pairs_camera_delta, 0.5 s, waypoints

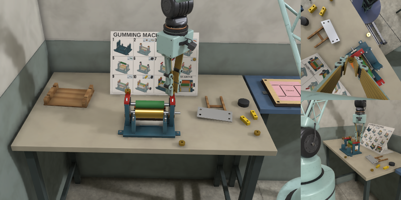R 88 -48 1260, -1 84 55, -69 39 -61, 22. Base. Camera 1627, 1 -84 -55

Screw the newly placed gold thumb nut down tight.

rotation rx=+0.4 ry=-34.7 rz=-22.7 grip=+10 | base forward=+0 left=+0 turn_left=+0.0
